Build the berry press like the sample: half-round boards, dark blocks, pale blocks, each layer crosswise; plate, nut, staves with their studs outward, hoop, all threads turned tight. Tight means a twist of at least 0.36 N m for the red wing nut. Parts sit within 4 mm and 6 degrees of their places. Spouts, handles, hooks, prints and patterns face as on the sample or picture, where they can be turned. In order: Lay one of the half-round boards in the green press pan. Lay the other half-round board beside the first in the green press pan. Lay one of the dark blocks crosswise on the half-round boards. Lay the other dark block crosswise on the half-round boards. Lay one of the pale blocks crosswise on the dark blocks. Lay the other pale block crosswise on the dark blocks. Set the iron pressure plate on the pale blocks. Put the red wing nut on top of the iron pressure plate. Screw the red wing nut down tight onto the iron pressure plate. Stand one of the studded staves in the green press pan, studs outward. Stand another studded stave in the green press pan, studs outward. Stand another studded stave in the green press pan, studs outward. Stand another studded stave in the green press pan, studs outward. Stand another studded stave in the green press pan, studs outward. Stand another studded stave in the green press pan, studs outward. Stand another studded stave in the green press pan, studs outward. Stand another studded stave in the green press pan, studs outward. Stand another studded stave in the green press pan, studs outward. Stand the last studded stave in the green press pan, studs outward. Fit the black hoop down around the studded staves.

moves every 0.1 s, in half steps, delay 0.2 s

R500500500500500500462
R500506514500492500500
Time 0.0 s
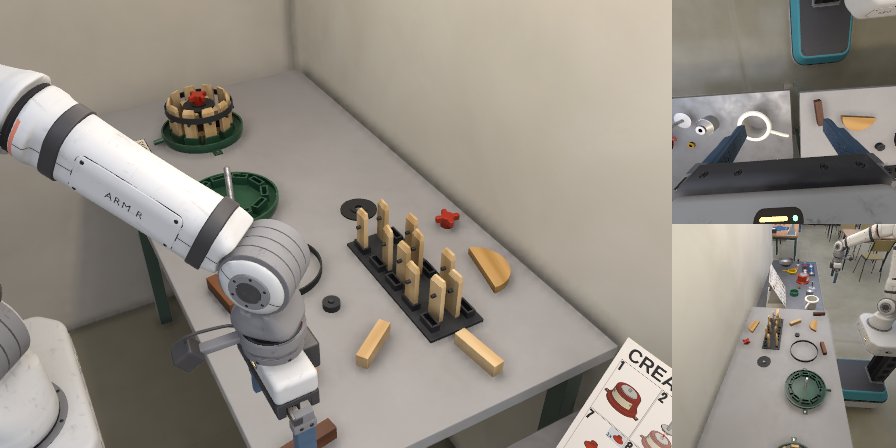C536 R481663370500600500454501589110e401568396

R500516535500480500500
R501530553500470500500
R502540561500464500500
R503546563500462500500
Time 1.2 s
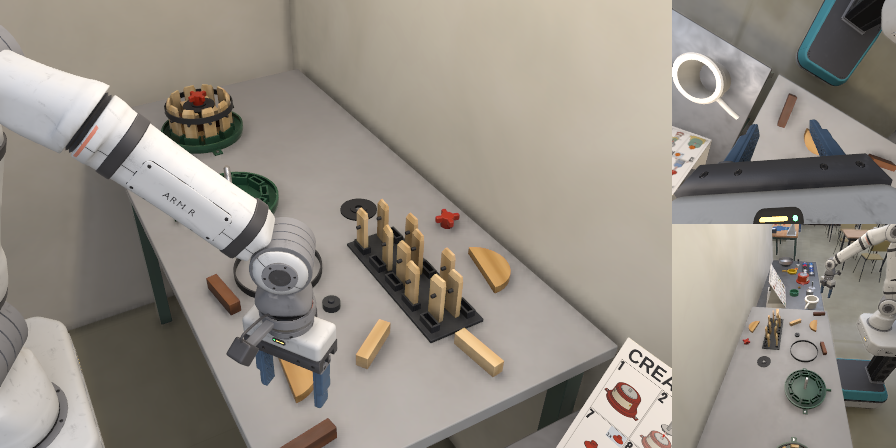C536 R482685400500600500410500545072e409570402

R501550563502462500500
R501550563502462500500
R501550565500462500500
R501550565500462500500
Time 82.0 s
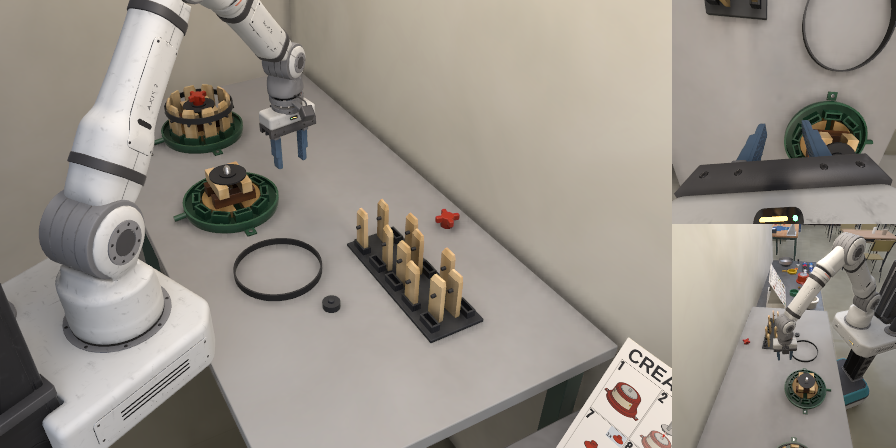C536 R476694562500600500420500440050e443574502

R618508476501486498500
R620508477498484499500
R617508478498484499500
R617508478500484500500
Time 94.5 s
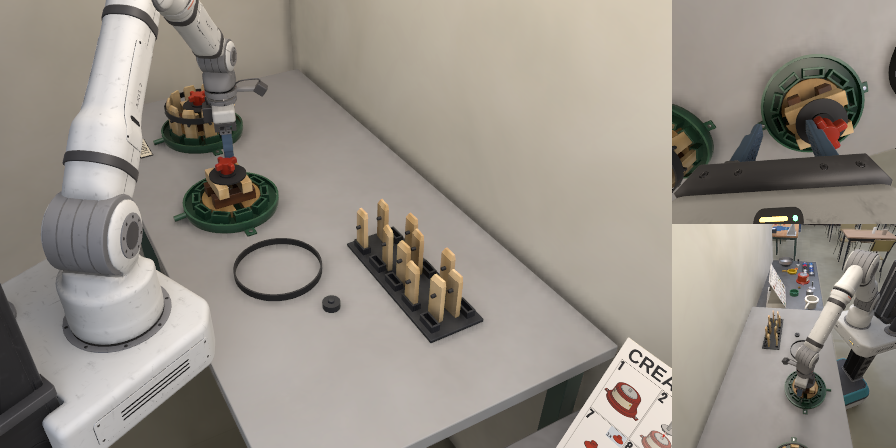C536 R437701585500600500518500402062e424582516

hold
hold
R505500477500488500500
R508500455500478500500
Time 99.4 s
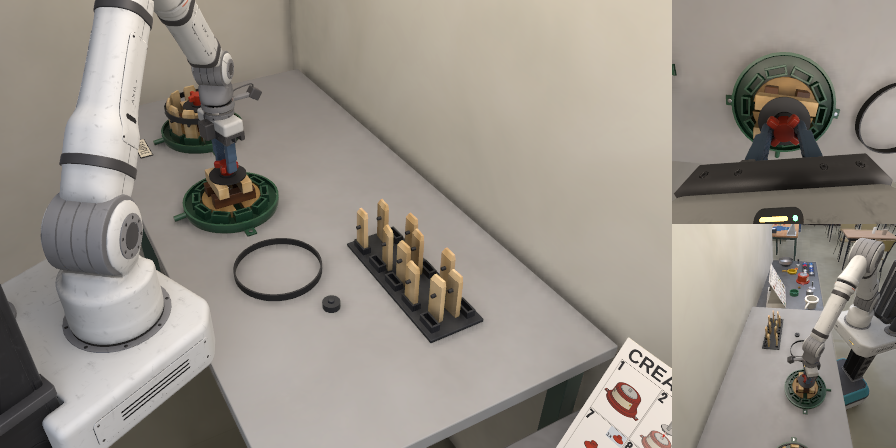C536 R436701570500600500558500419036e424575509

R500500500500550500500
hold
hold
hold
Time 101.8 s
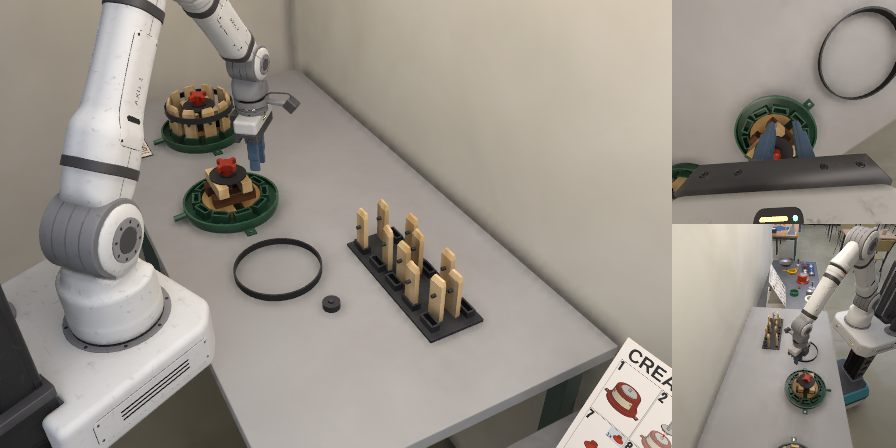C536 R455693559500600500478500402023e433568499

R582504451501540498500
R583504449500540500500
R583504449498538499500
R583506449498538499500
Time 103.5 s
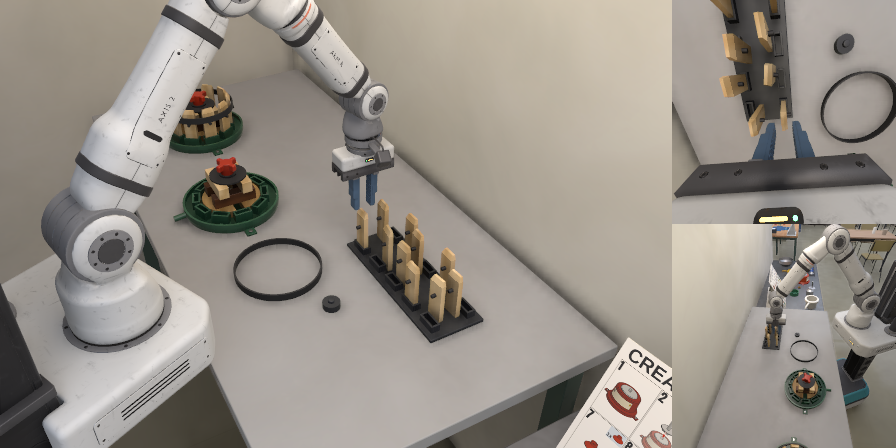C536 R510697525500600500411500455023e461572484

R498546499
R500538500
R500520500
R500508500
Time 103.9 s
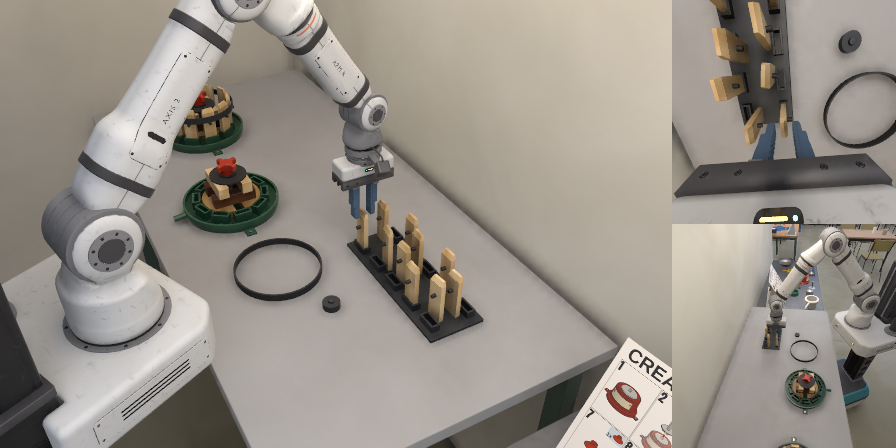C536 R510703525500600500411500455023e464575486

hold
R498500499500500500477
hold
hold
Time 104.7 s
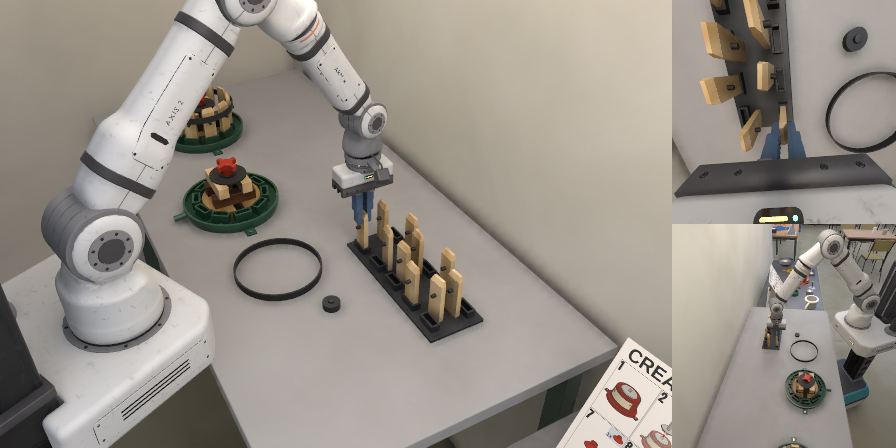C536 R510706525500600500411500455009e465576487

hold
R500472500
R495446504
R472428518500508500500
R443428532500518500500
R419440548500524500500
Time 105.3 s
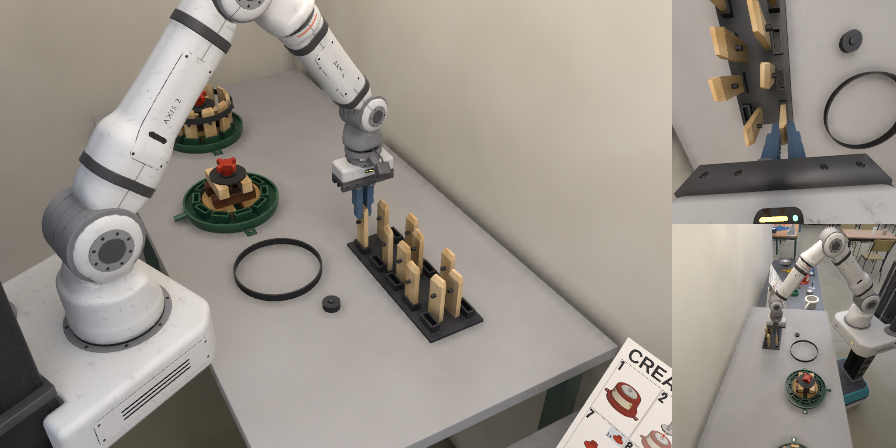C536 R510701525500600500411500455009e462574485

R408454555500528500500
R401466557500528500500
R400470559500530500500
R400472559502530501500
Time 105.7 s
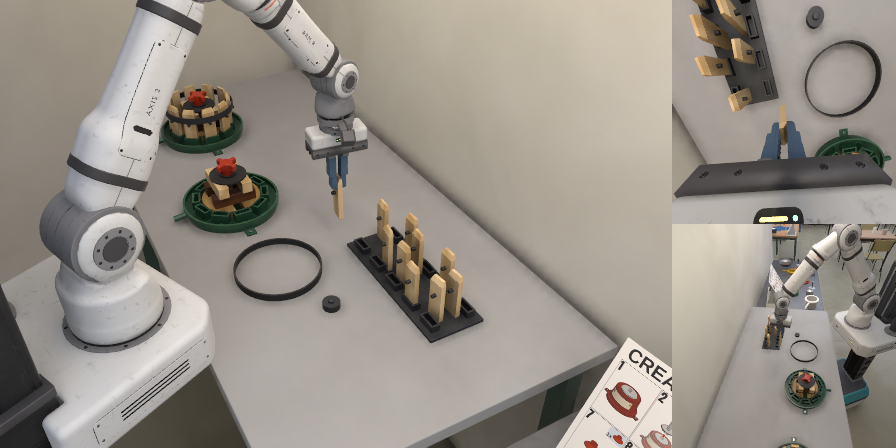C536 R498690532501600500406501467009e450566485

R400474559501530503500
R400474559501530503500
R399474561500530500500
R399472561500530500500
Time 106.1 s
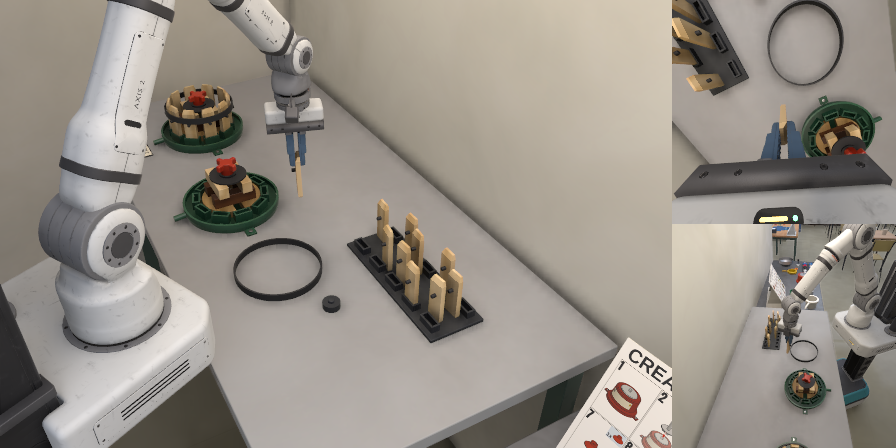C536 R475683546501600500401501490009e439563487

R400472559502530501500
R400472559501530503500
R400474559501530503500
R400478559500530500500
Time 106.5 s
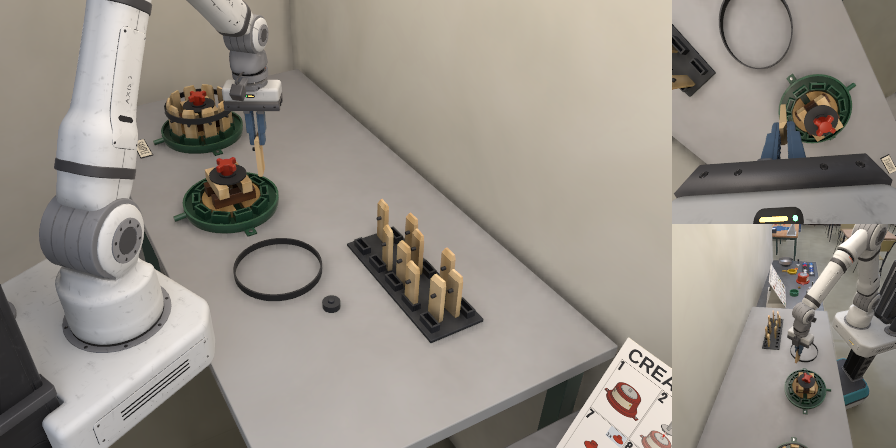C536 R454678558501600500401501511009e429562490

R400486559500530500500
R400502559500530500500
R408526555502528501500
R432564539502520501500
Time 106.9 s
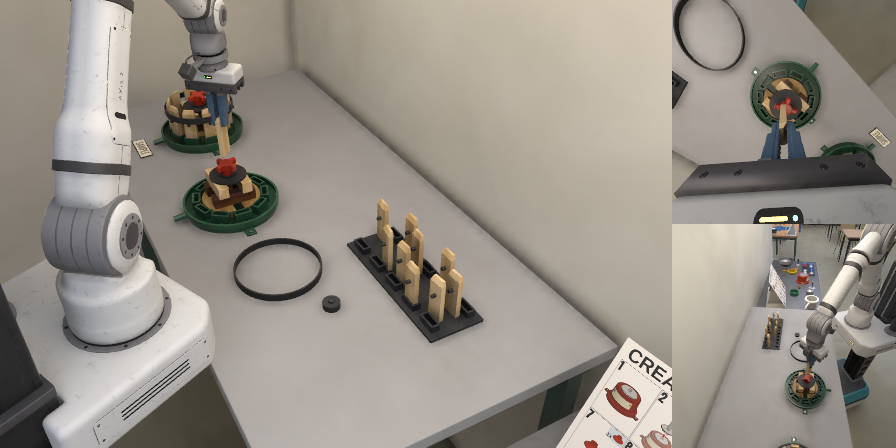C536 R434673570501600500405501532009e420563494

R460592524502512501500
R485600509
R496586502
R499552497
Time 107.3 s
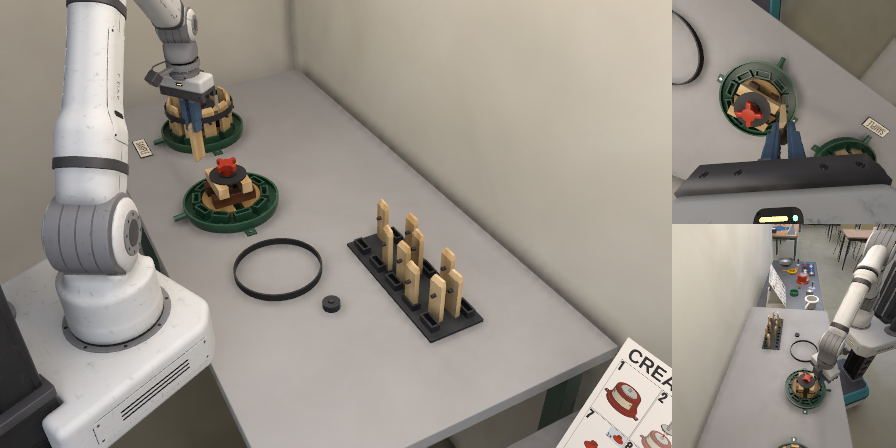C536 R419684578501600500411501546009e415570505

hold
hold
hold
hold
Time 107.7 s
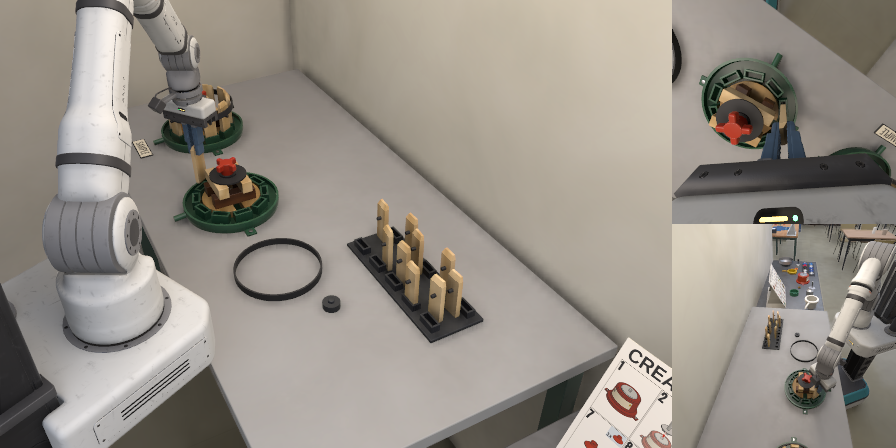C536 R419696579500600501411500546009e415575511

R500516500499500502500
R501530498499498502500
R501540498
R500534500
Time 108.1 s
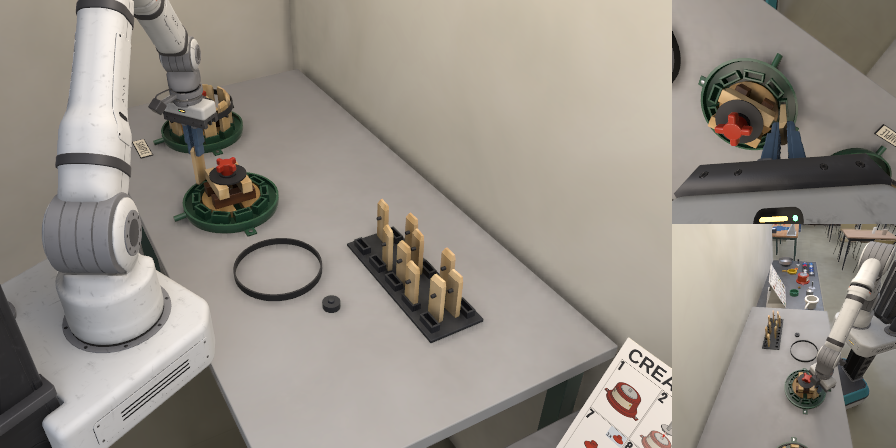C536 R419698579500600500411500546009e415575511

R501526498
R500518500500500500510
R500510500500500500509
R500504500
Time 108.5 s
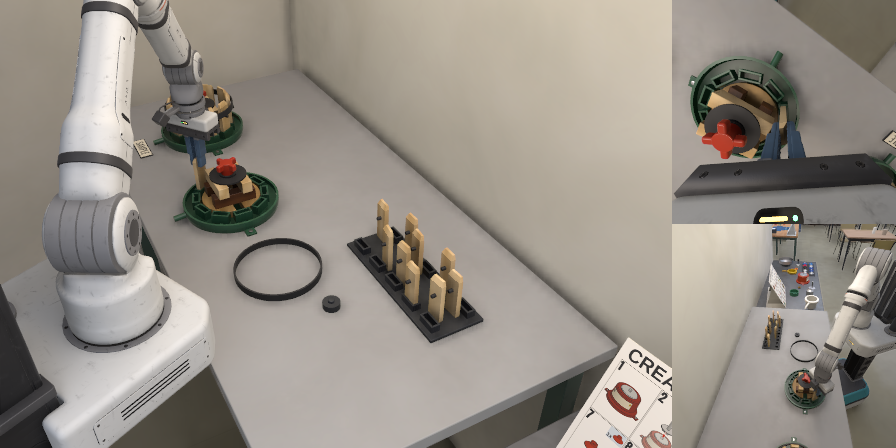C536 R419704579500600500411499545009e415579514

hold
hold
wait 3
R500468500
R505438496500500500506
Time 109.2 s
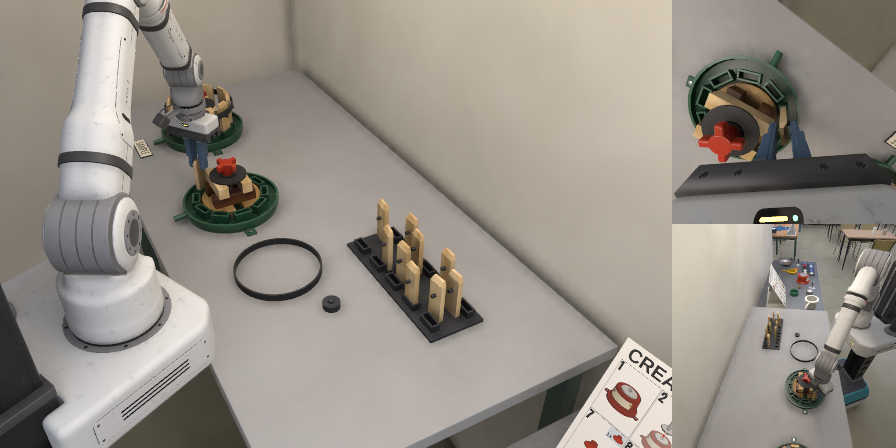C536 R419705579500600500411499545018e415580515

R534428484500492500500
R568448468500482500500
R593472460500476500500
R601488454500474500500
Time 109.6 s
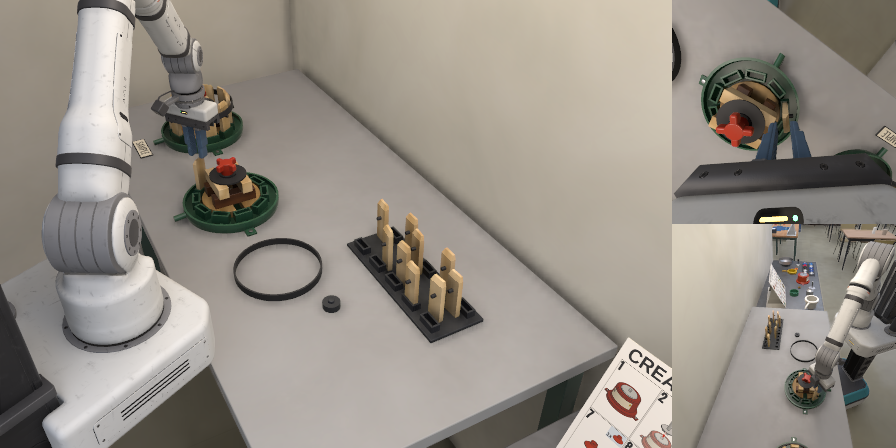C536 R421696578500600501410500544019e416575510

R605498451500474500500
R607502452498474499500
R607506452498474499500
R604506453498472499500
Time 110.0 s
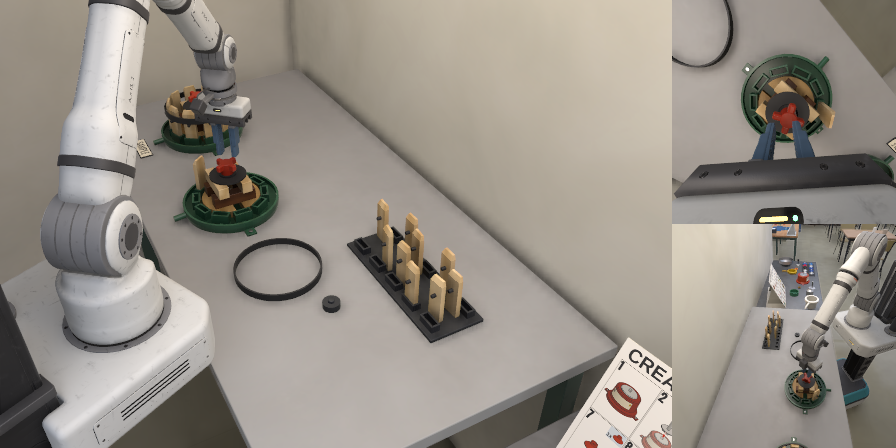C536 R441692569499600501404499527024e426570503

R604506453501472498500
R605506451501474498500
R605506451500474500500
R605506451498474499500
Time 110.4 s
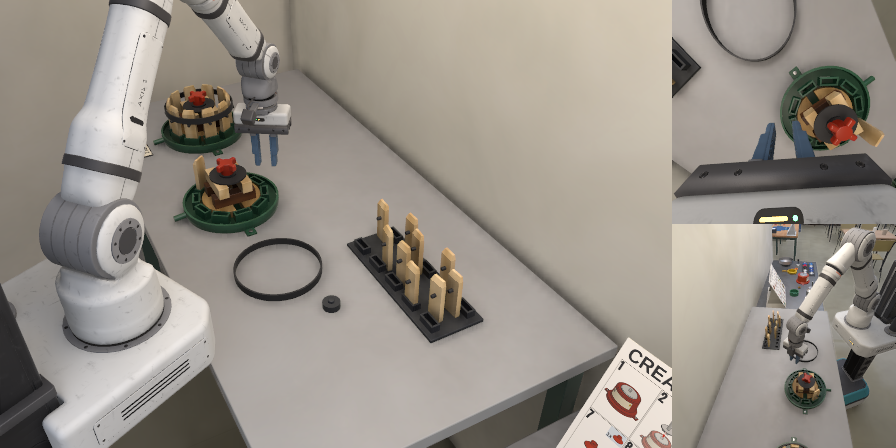C536 R462693559499600500400499508024e436570499

R604506453499472497500
R604504453501472498500
R605504451500474500500
R607506452500474500500
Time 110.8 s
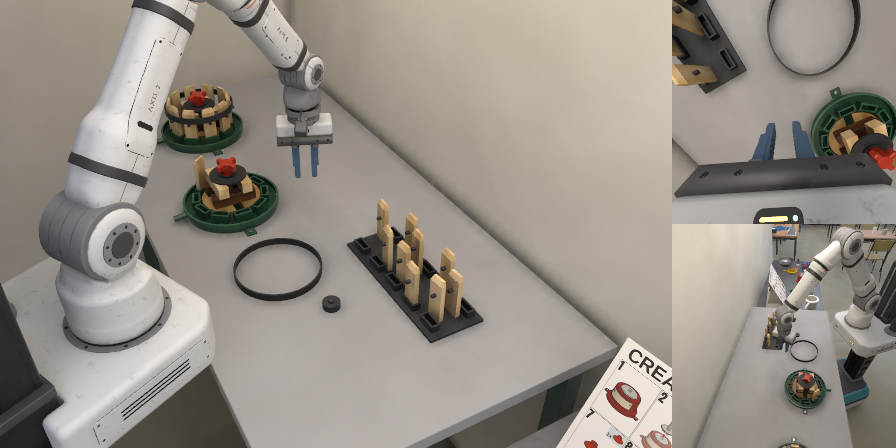C536 R484695549500600500401500490024e447571495

R604506453499474497500
R601506454499474497500
R592504457500476500500
R578504465500480500500
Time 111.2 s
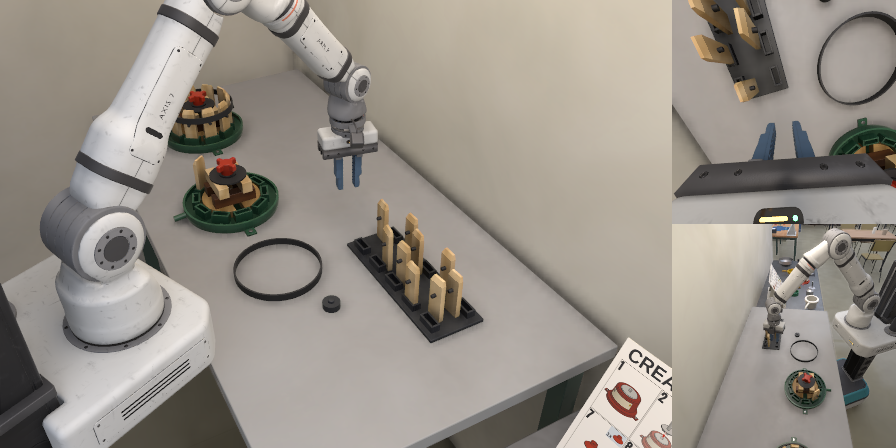C536 R505696540500600500404500471024e458574491

R546502480
R516500494499496497500
R500500500
hold
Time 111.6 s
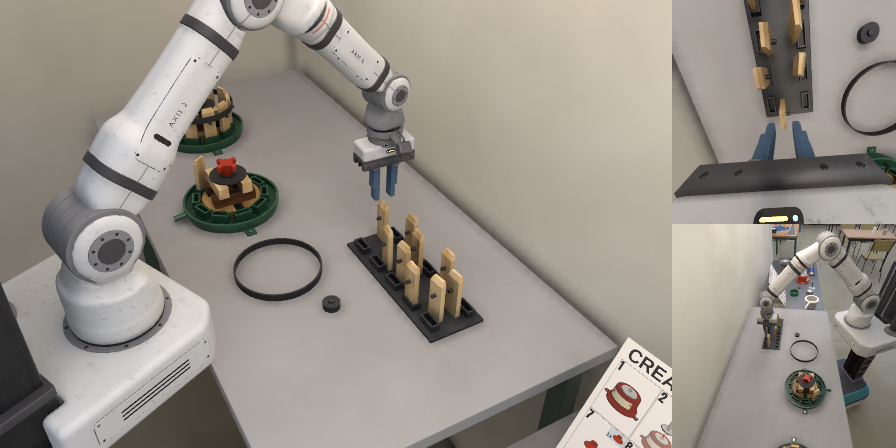C536 R520697533500600500409500459024e467578488

hold
hold
R497520501
R498540499
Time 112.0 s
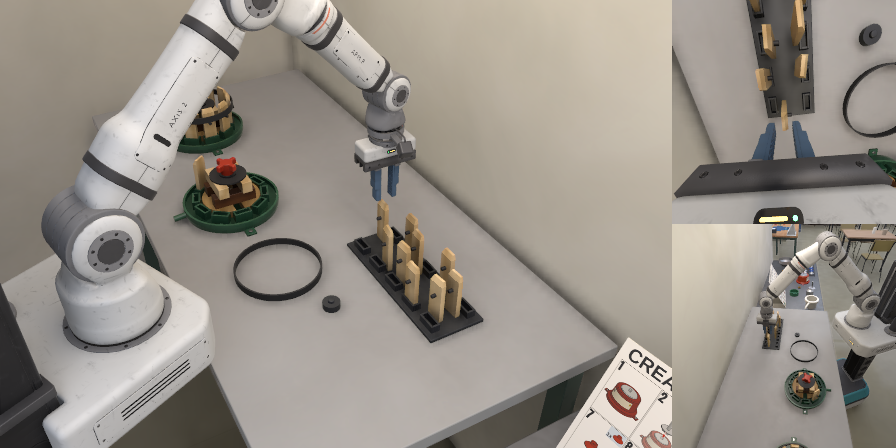C536 R521697532501600500409500458024e467578488

R498548499
R500538500
R498522499
hold
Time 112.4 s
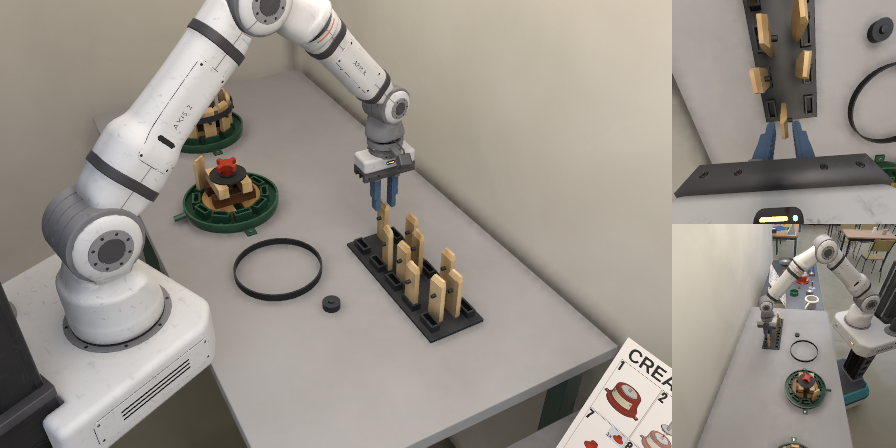C536 R521703532500600500409500458024e469581489

hold
R500498500500500500477
R500500500
hold
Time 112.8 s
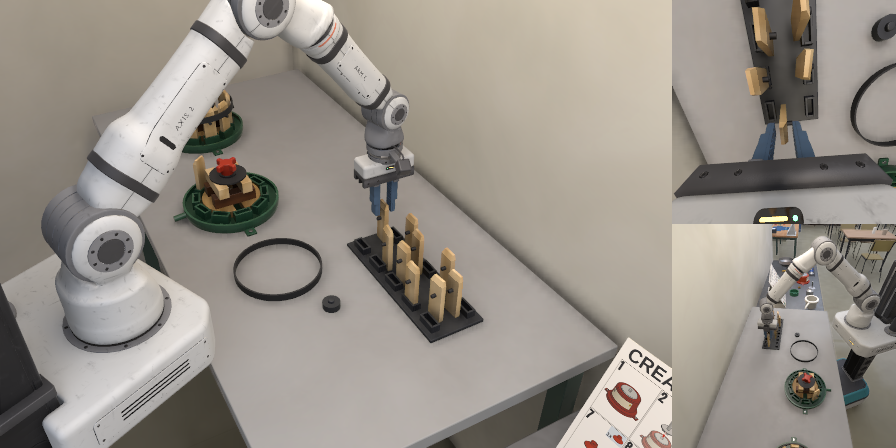C536 R521706532501600500409501458024e470583490

hold
hold
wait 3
R500474500
R495446504500502500500
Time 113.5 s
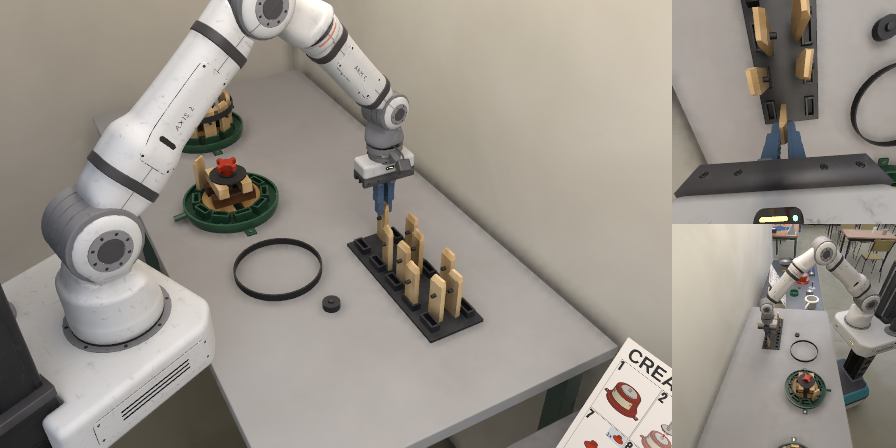C536 R521706532501600500409501458009e470583490

R467434522500514500500
R433442538500528500500
R411452552500536500500
R404458557500540500500
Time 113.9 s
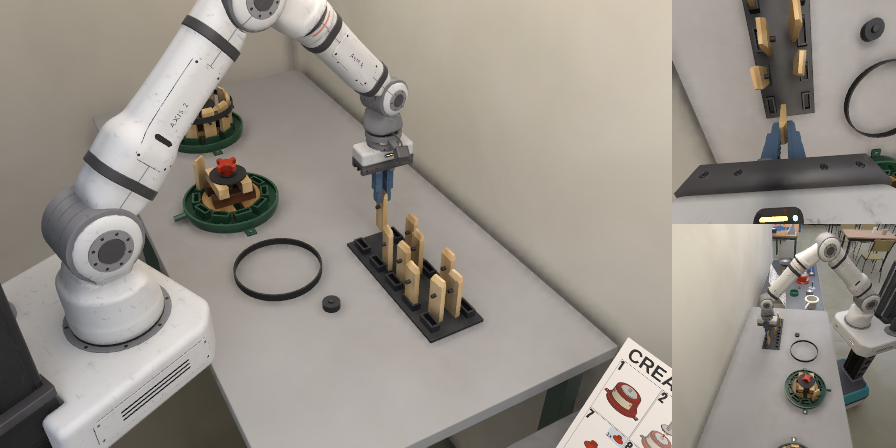C536 R520699533501600500409501459009e466578489

R401464557501540503500
R400468559501540503500
R400468559500540500500
R400468559500542500500
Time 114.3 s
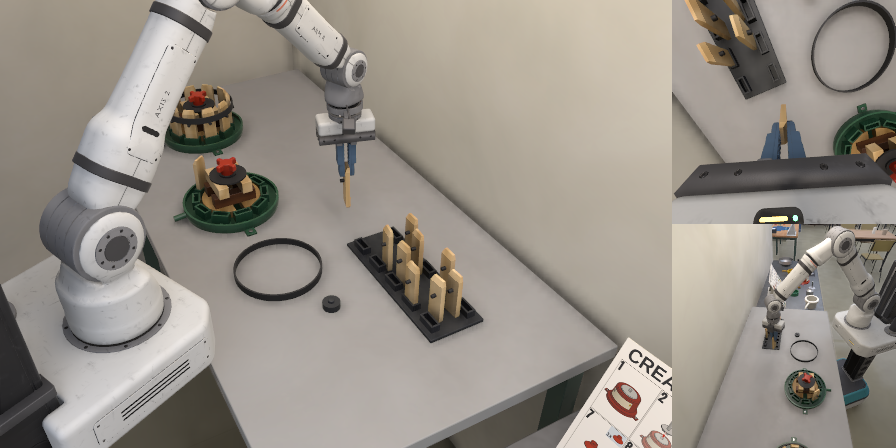C536 R500689545501600500401501487009e453571491

R401468557500542500500
R401468557502542501500
R401466557502542501500
R400466559500542500500
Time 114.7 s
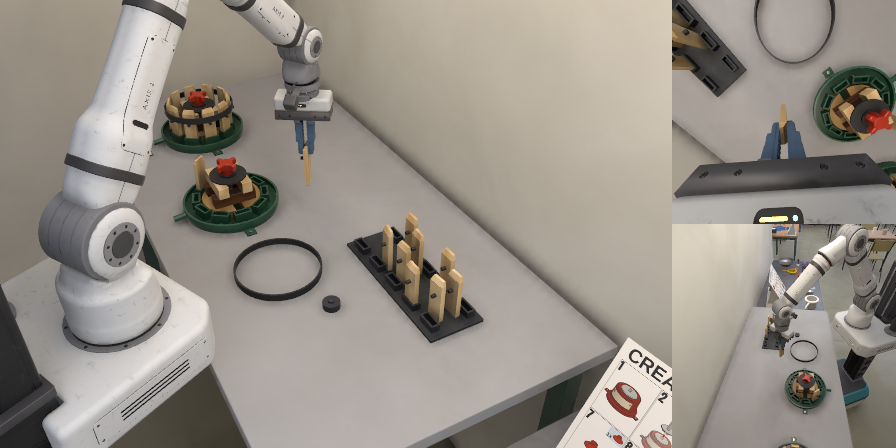C536 R479683557501600500401501516009e442568494

R400468559499540502500
R401470557499540502500
R401474557502542501500
R400480559502542501500
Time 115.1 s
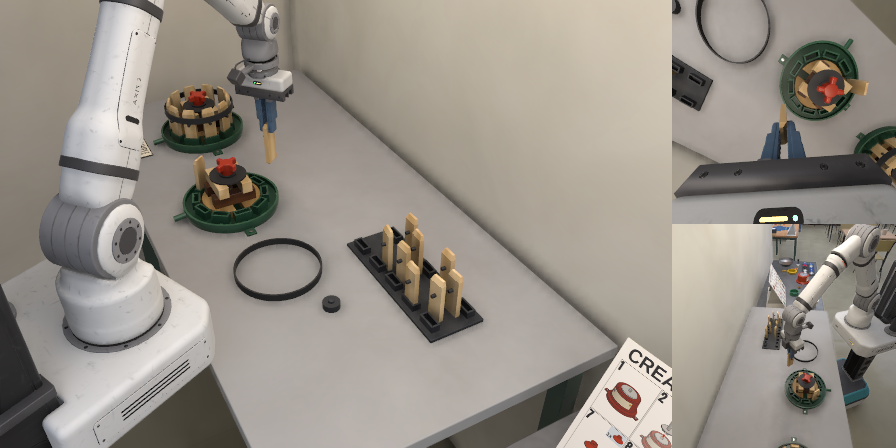C536 R459676569501600500410501544009e431567497

R401504557500542500500
R409534553499540502500
R430570543500540500500
R453592529502540501500
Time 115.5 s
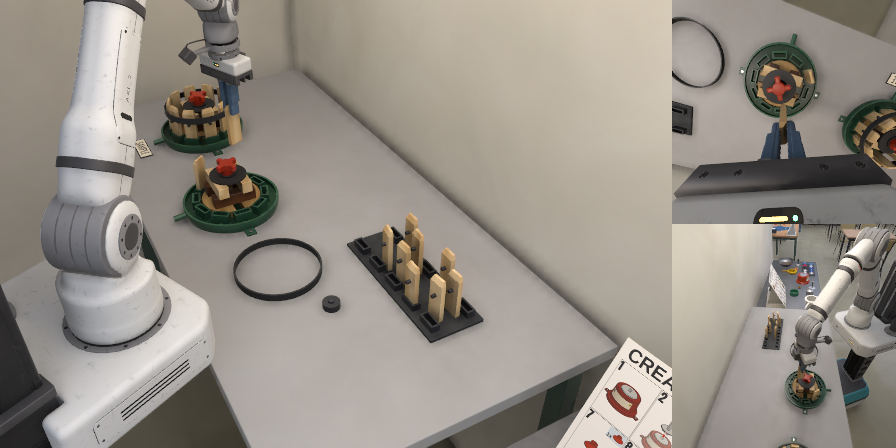C536 R441672579501600500424500565009e423569502

R474598514502538501500
R490586505502530501500
R497552501500518500500
hold
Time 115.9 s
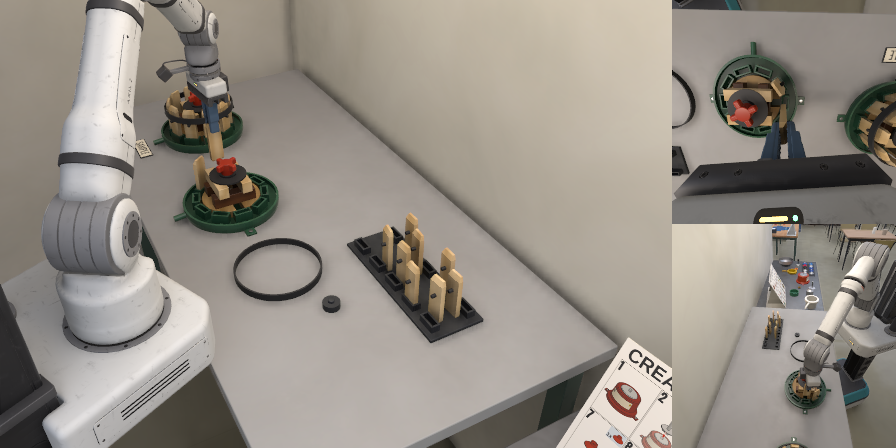C536 R428689587500600500448500586009e419577512

R499500497
hold
R501502498
R500514500
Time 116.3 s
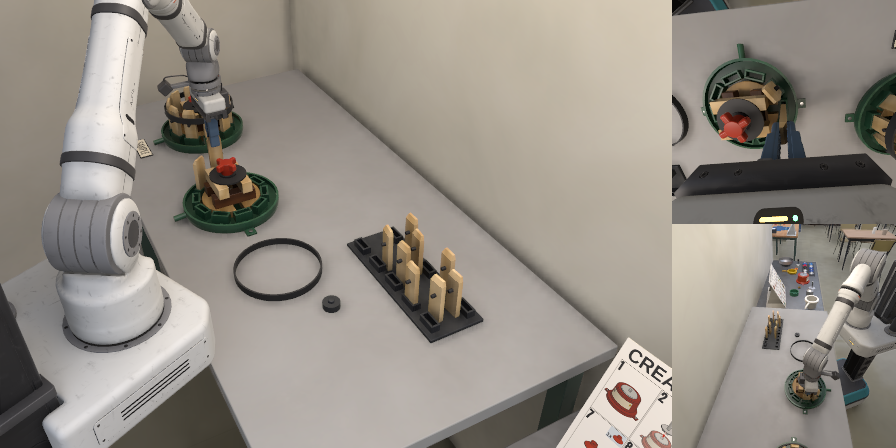C536 R427696587500600500455500589009e419580515

R498528499502500501500
R498538499
R501534498
R499526497
